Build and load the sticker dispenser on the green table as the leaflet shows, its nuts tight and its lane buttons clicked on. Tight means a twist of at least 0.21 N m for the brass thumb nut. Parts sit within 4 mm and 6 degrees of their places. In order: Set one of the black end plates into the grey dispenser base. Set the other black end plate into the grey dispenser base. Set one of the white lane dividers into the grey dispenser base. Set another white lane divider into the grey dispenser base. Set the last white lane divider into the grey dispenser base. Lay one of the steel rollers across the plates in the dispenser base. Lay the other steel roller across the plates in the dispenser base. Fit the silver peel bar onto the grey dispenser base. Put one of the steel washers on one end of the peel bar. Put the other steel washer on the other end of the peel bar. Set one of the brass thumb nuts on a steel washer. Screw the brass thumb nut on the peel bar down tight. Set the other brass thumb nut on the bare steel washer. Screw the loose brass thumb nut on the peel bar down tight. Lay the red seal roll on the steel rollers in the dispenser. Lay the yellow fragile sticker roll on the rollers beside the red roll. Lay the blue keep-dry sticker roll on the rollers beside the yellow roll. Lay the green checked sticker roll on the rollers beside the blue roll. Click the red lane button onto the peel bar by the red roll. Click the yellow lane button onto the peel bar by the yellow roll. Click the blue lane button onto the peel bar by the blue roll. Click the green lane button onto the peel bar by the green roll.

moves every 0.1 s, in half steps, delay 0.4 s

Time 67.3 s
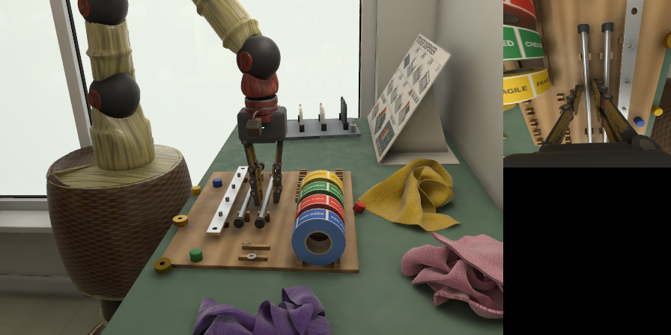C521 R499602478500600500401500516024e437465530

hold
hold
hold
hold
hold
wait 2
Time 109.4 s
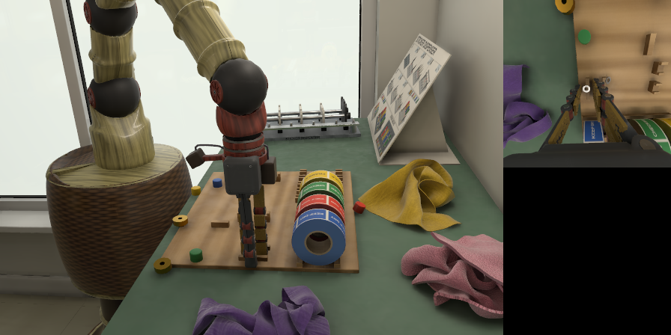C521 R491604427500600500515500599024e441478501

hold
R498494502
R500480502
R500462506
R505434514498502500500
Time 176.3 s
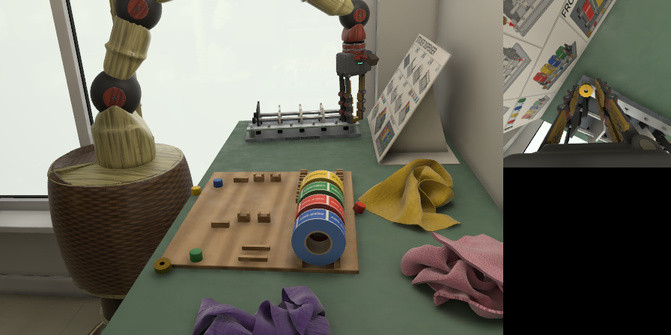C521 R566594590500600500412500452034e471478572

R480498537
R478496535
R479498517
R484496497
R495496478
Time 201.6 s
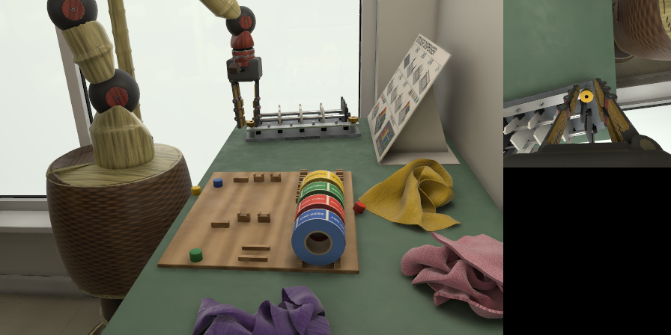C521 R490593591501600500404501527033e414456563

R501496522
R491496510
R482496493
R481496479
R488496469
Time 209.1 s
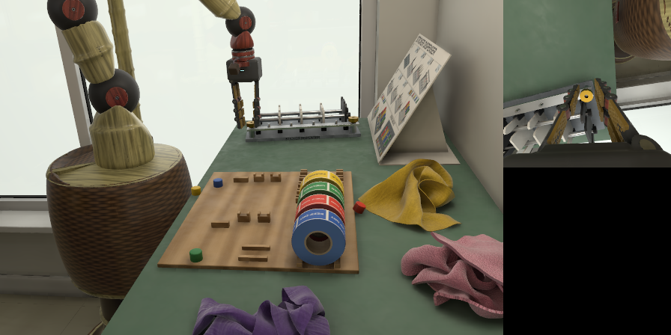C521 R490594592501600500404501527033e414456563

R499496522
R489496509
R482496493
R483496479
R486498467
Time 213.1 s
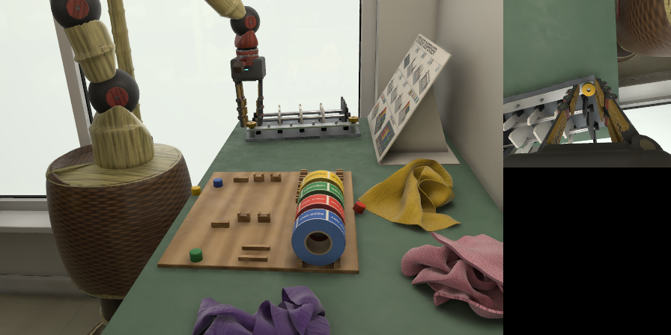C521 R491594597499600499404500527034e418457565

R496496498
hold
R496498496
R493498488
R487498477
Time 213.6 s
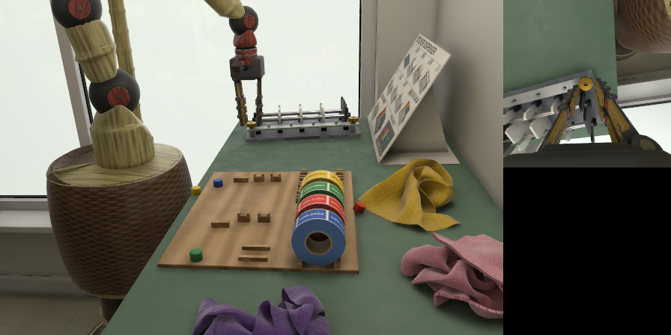C521 R491594599501600500404501527033e417457565

R484498467
R486496467
R495498486
R505498510498494502500
R511498517498462502500
R505498510500432502500
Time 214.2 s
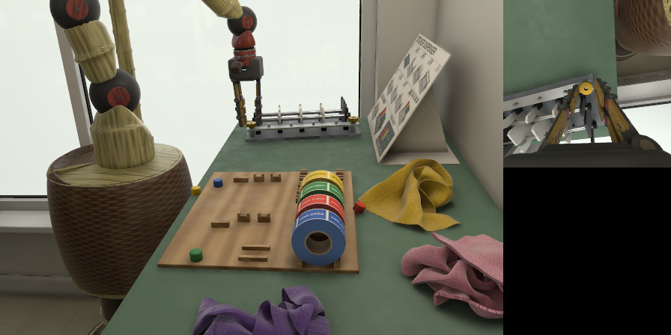C521 R490594595502600501404501527034e414456563

R498496500500446500500
hold
hold
R498498498500500500500
hold
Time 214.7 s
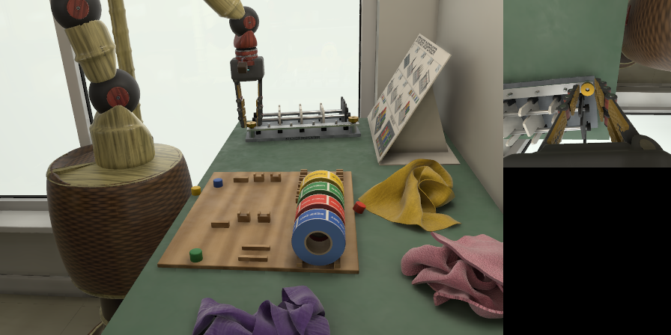C521 R491594596500600500400500497033e416457564

hold
R498496500500500500467
hold
hold
hold
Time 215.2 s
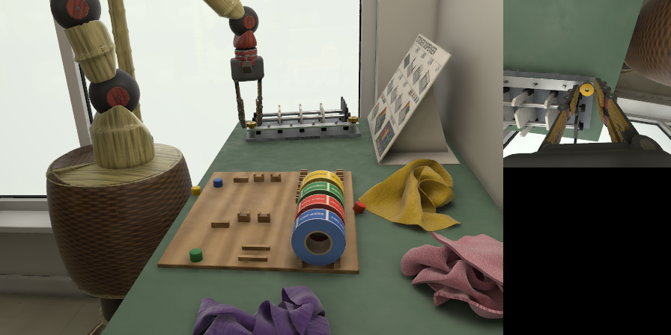C521 R491594596500600500400500493033e416457564

hold
hold
hold
hold
R498498498500506500500
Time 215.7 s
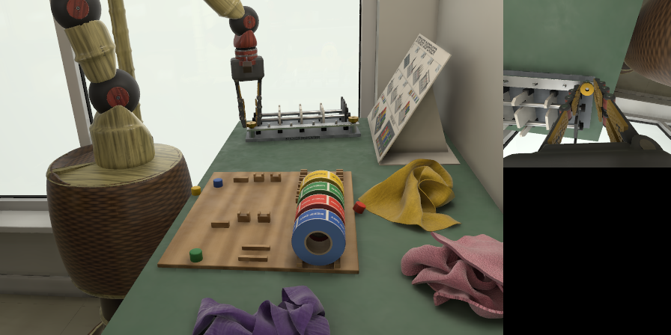C521 R490594596500600499400500493028e417457565

R498498498500528500500
R498498498500556498500
R498498498500570498500
R498498498500570500500
R496496496502560500500
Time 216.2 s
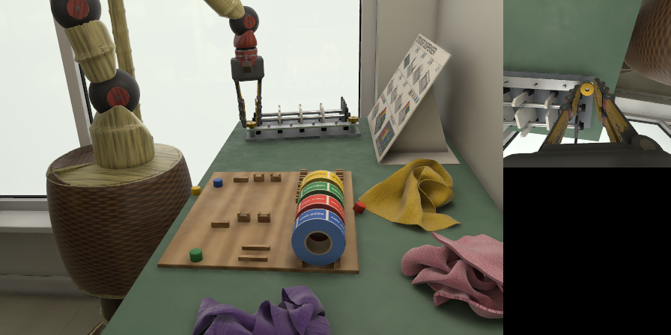C521 R491594596500600499400500496028e417457565

R496496498500550500500
R498496498500536500500
R498496500500522500500
R500496500500512500500
R500496500500508500500
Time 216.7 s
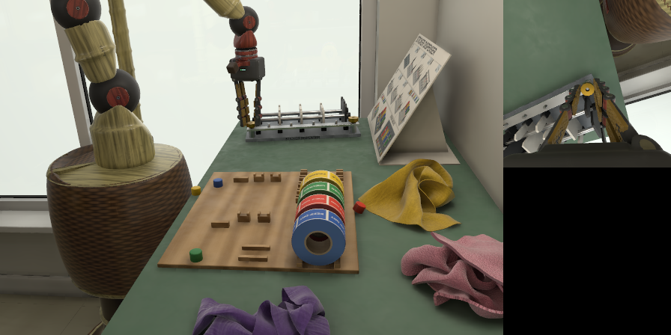C521 R490594596501600500415501552028e416457564

hold
hold
R500496500502500498510
R500496500502500498506
hold
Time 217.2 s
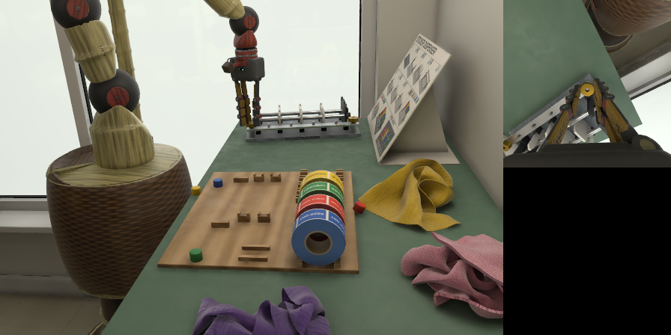C521 R490594596500600499421500561027e417457565

hold
hold
hold
hold
hold
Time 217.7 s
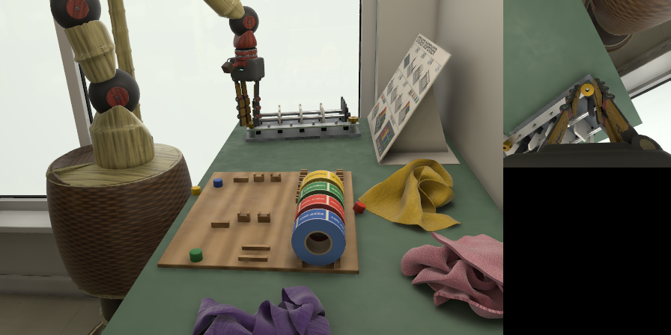C521 R491594596500600500421500561032e417457564

hold
R498498498500458500500
R496498496500422500500
R493498486500436500500
R491496475
R495496476
R503496486
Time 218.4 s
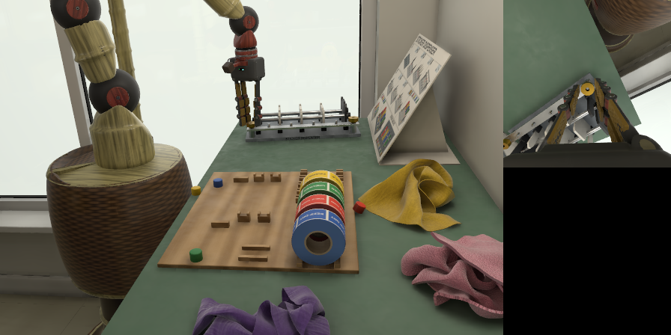C521 R491594596500600500415500553033e416457564

R508498506
R511498523
R514498533
R512496535
R503496526
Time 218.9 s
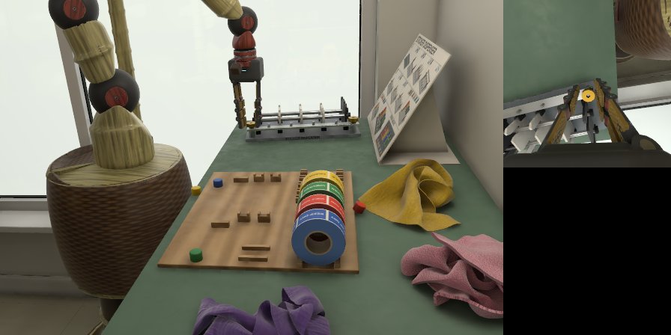C521 R490594592500600501404500528034e415456563

R491494514
R484496495
R483496477
R486498465
R486498463
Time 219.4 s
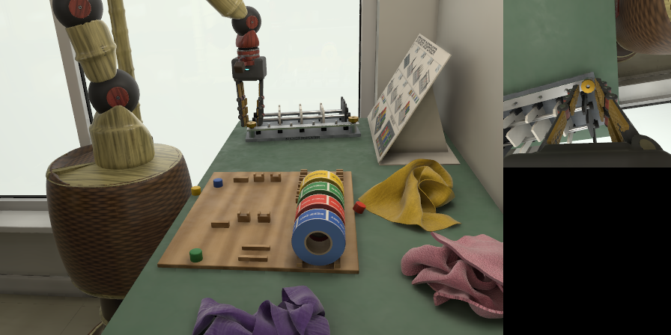C521 R492594598499600500404500528033e419457566

R496498472
R505498484
R514498505498500500500
R513498523
R514498533
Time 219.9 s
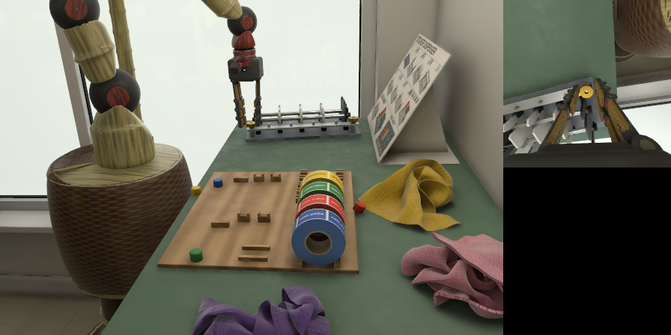C521 R489594593501600501404500528033e414456563

R512496535
R503496526
R491496514
R484496495
R483496477
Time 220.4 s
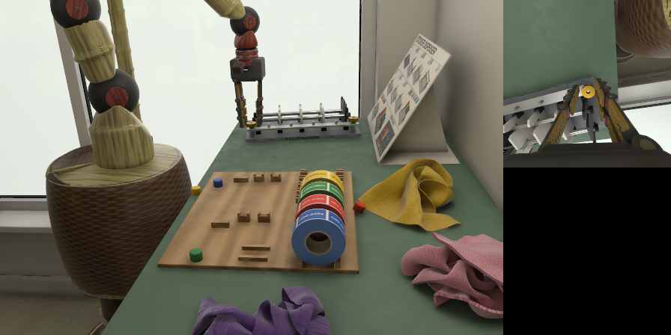C521 R491594595499600499404500527034e418457565

R486496465
R486498465
R495498488
R505498512500494502500
R511498519500462500500
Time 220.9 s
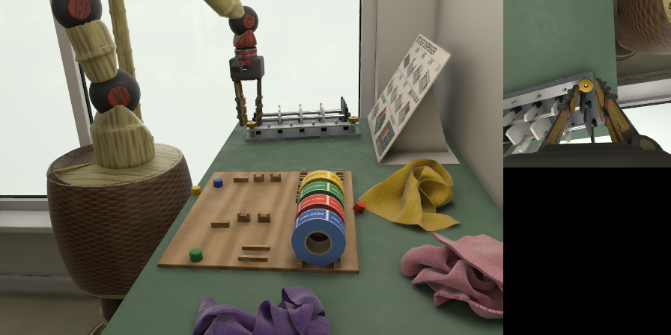C521 R490594597501600500404501527034e416457565

R505498510500432500500
R498496500500446500500
R496496496500476500500
hold
hold
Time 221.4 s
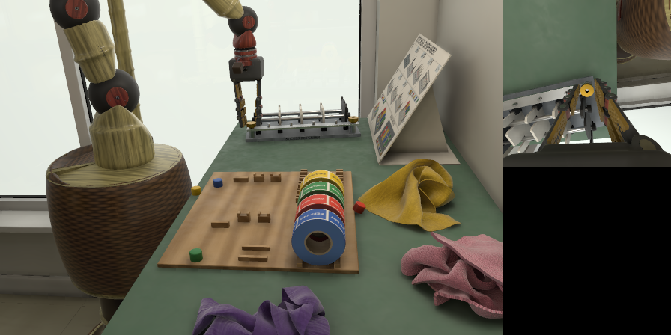C521 R491594596501600500401501511033e416457564

R498496500500502500467
hold
hold
R498498498
hold
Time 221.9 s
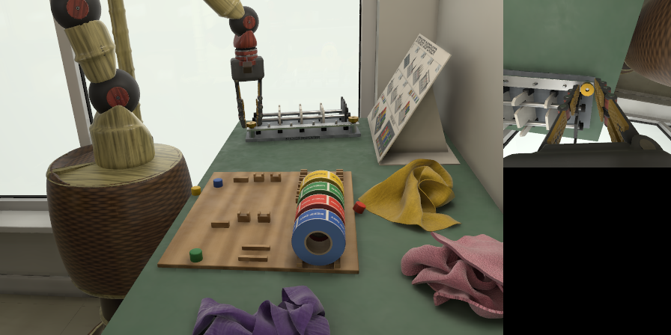C521 R491594596500600500400500493033e416457564

hold
hold
hold
R498498498500504500500
R498498498500528500500
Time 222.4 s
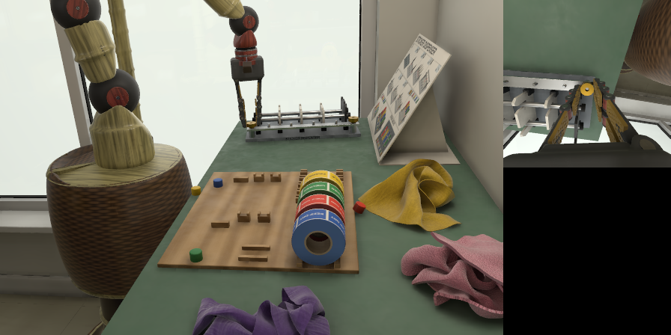C521 R490594596500600500400500493027e416457564

R498498498500554500500
R498498500500570498500
R498498500500572498500
R500498500500562500500
R498498496500550500500
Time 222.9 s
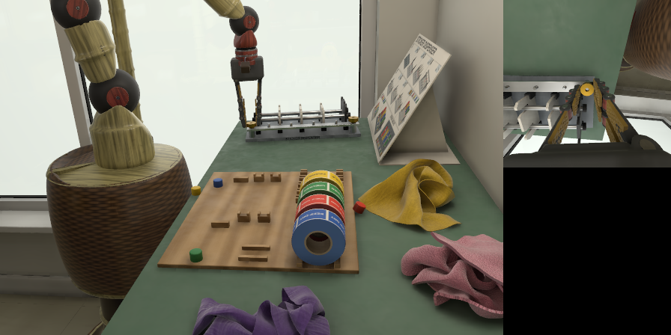C521 R490594595500600500401500511028e417457564

R498496498500536500500
R498496498500522500500
R498496500500514500500
hold
hold
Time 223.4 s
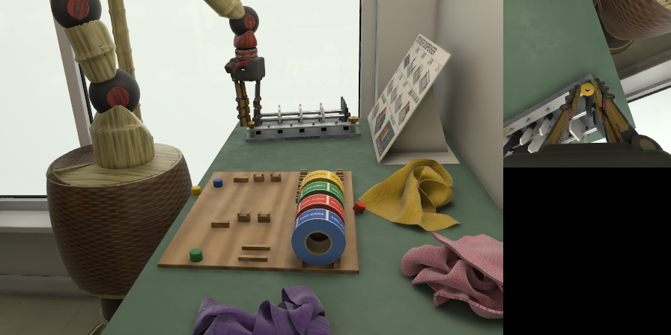C521 R490594596500600500417500556027e417457565

hold
R498496500502502498510
R498496500502502498506
hold
hold
hold
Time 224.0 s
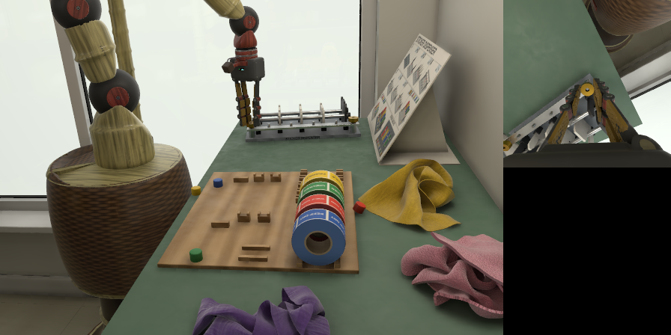C521 R490594596500600499421500561027e417457565

R498498498
hold
hold
hold
hold
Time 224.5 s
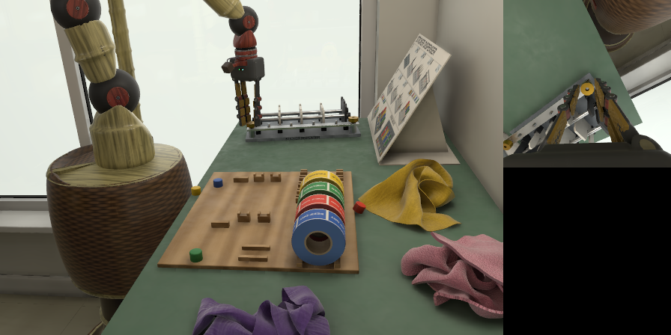C521 R491594596501600500421500562033e416457564

hold
R498482498500500500540
R498464496500500500540
R501438484500498500540
R502426464500496500540
R510438432500494500540
R515462405500492500540
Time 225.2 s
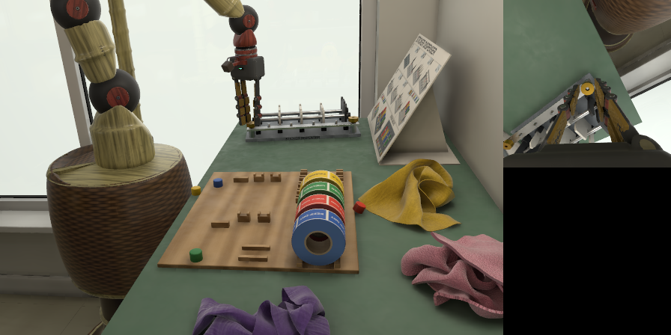C521 R491591595501600500421500562034e414456564

R520484387498490502540
R522490383498490500535
R521494381498490500500
R519494381496488500500
R519494381496488500500
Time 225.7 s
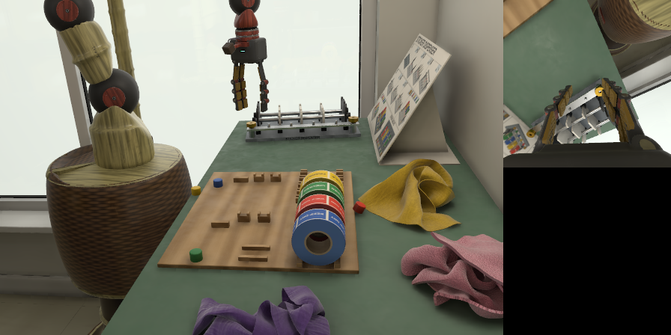C521 R493579580501600501418500558069e406454560

R521494381496488498500
R521494379498490498500
R521494379496490500500
R521496379496490500500
R521496381496488500500
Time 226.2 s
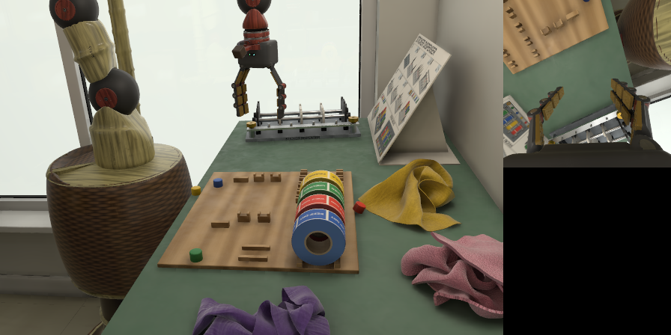C521 R500578547500600501412500548100e410454558

R521494379498488500500
R521494379498490500500
R521494379496490500500
R521494381496488500500
R521494381496488498500
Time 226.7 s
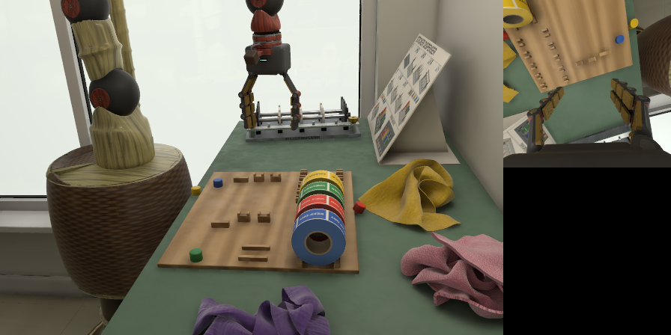C521 R505577517500600501408500540100e421455551

R521496381498490498500
R519496381498490500500
R521496381498488500500
R521494381496488500500
R521494381496490500500
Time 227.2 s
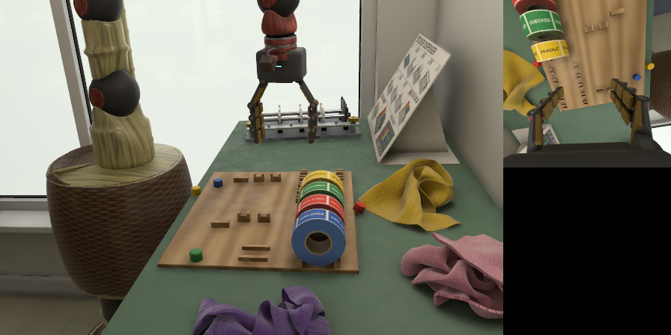C521 R511576489501600501405500531100e430458541

R520494383498490500500
R520498385498490498500
R520506397498490498500
R515514417496492500500
R509524450
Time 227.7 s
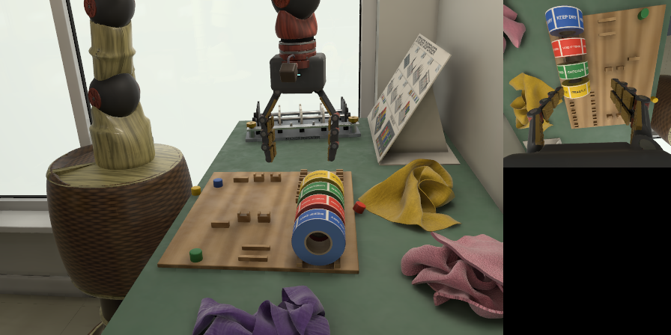C521 R517575456500600501402500521100e444467521

R503528480
R500518498498498498500
hold
hold
hold
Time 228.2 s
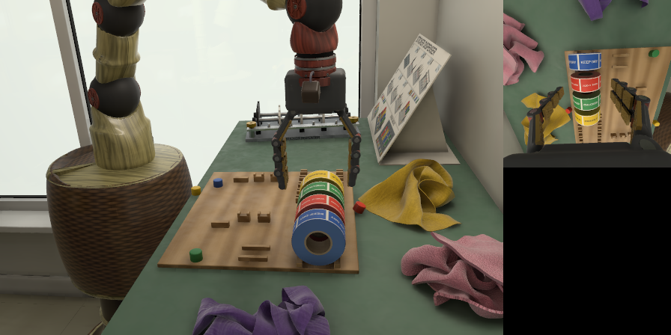C521 R520579437500600501401500516100e450475510

hold
hold
R500496504
R500496506
hold
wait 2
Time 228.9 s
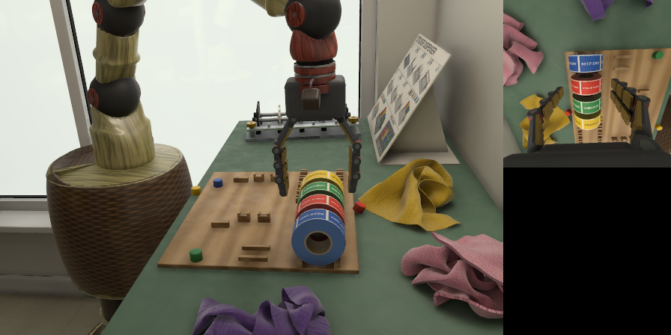C521 R520581437501600500401501515100e451476509

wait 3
R498506504
R500520504500502500500
R500540506
R502554504
R500558506
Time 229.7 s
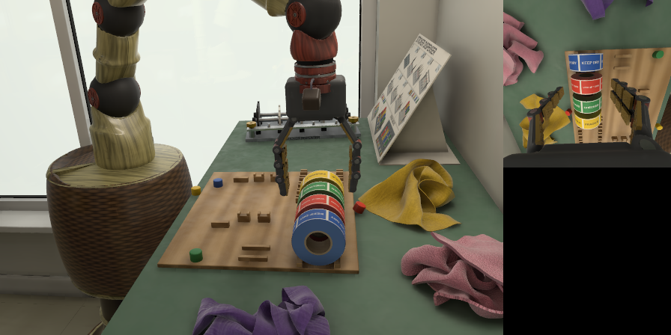C521 R520581438501600500401501515100e451476509

R500552504
R498538502
R498526502
R498510502
hold
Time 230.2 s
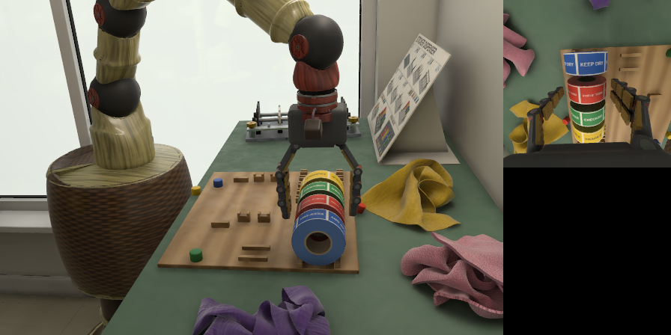C521 R521593438500600500401500516100e453479507

hold
hold
R498498502500500502479
hold
hold
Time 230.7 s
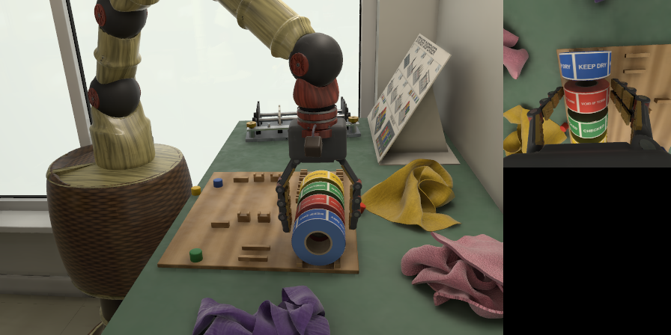C521 R521598438500600500401500516100e454481506

hold
hold
hold
hold
hold
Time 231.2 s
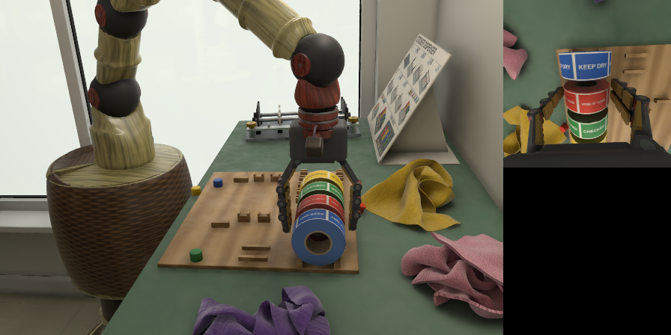C521 R521599438499600500401499516095e455482506

R500494502
R500482502
R500462502
R498430502
R496406506
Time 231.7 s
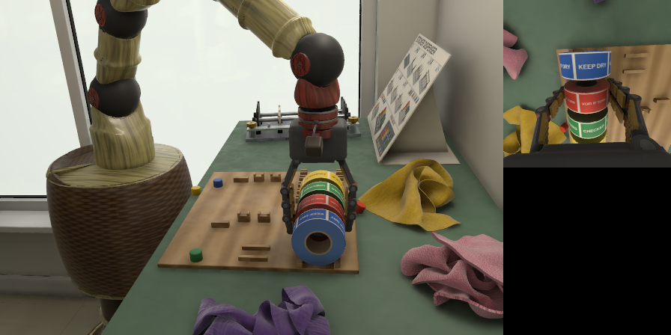C521 R521599438499600500401499516085e455482506

R497390512500498498500
R497394526500494500500
R495422556500486500500
R491452586500478500500
R490478608500472500500
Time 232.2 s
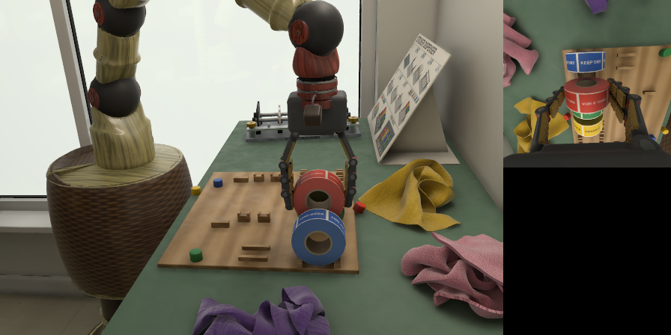C521 R521581439500600500401500515085e451475510

R488488616500470502500
R488496617502468502500
R488498616502468500500
R490496616502468500500
R488496617502470500500
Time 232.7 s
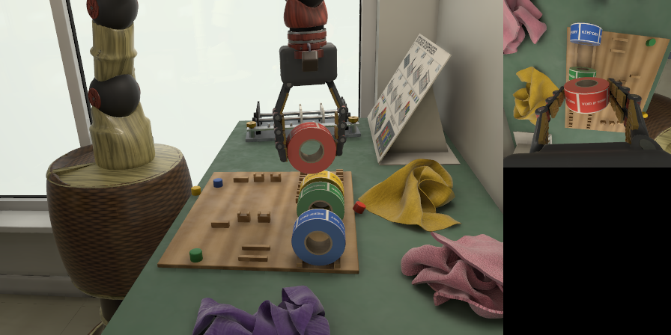C521 R519570457501600499400501499085e444467522

R490496618502470500500
R488496617502468500500
R488496617502468502500
R488496616502468500500
R490498616502468500500
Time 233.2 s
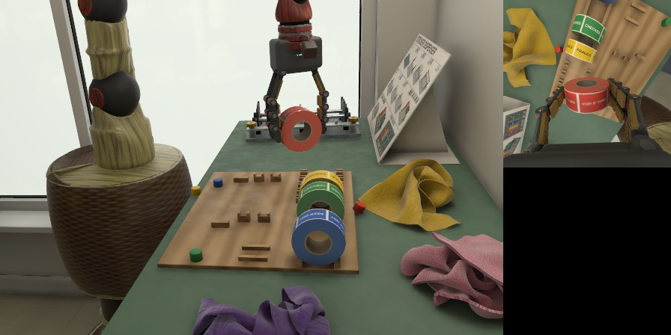C521 R516570487500600499404500471085e435459538

R490498616502468500500
R490496616502470500500
R488496616502470500500
R488496614502468500500
R488498614504468500500
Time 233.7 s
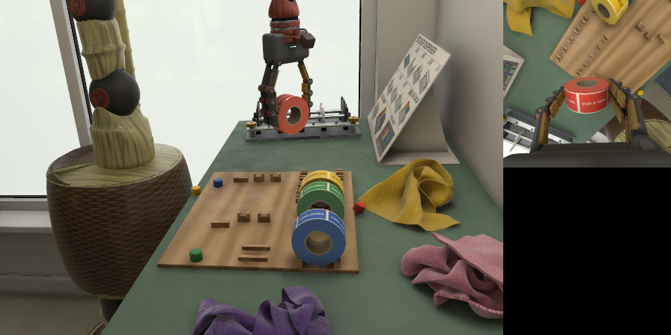C521 R514570518500600498417499445085e425456550

R490496614504468500500
R490496614502468502500
R490496616502468500500
R490498616504470500500
R490496616504470500500
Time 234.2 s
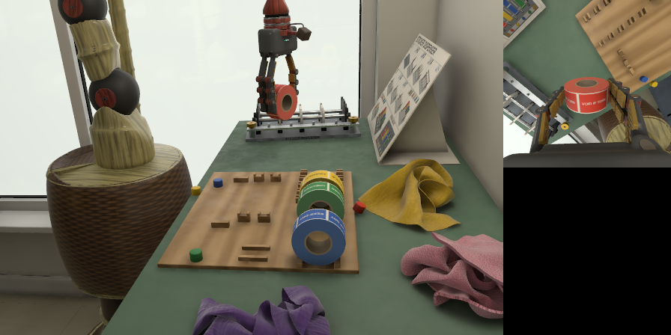C521 R511570551500600498437499422085e416454558

R490496614502468500500
R490496614502468500500
R490496616504468500500
R490496616504470500500
R490498612502470500500
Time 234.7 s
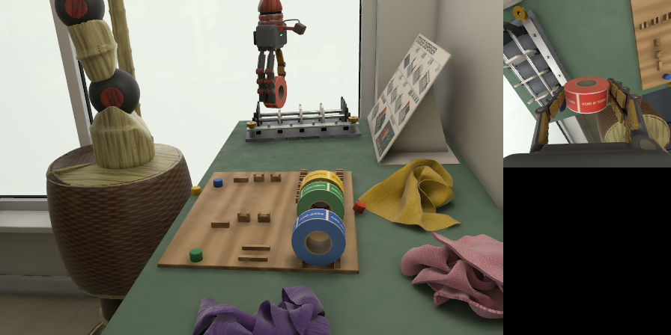C521 R508570578500600498459498409085e416454561

R491506600502472500500
R494516582504478500500
R495524550504488500500
R499526520502494500500
R498516504
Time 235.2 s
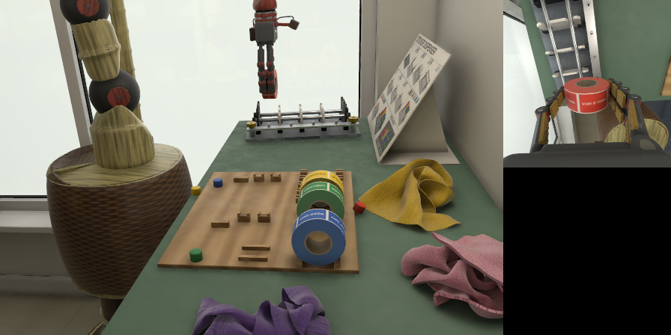C521 R505571610500600498488498401085e421455568

R500504500
hold
R498496498
hold
hold
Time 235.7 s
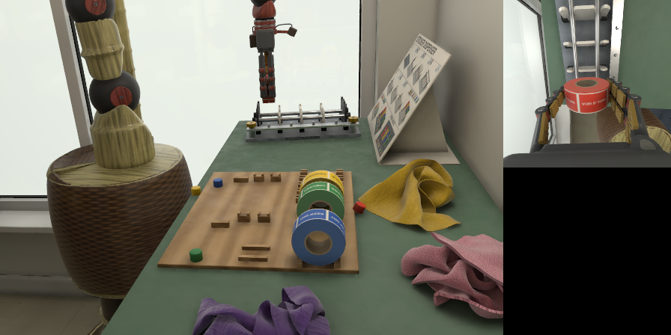C521 R505577616500600499495499400085e425457571

R498496496
R496496494
hold
hold
hold
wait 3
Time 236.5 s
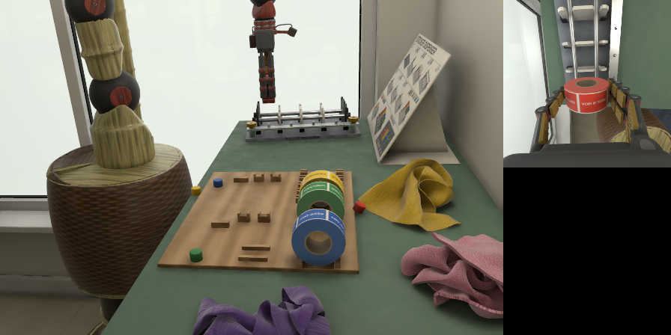C521 R505577616500600499494499400085e424456571

R498504498
R496516498502500500500
R496534500
R496546500504500498500
R496542500
R496530498
R496520498
R496514498
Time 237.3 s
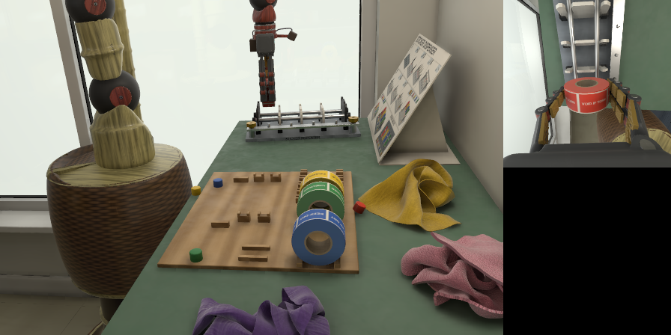C521 R505581616500600500494500400085e426457572

R498506498
hold
hold
R498500498500500500515
hold
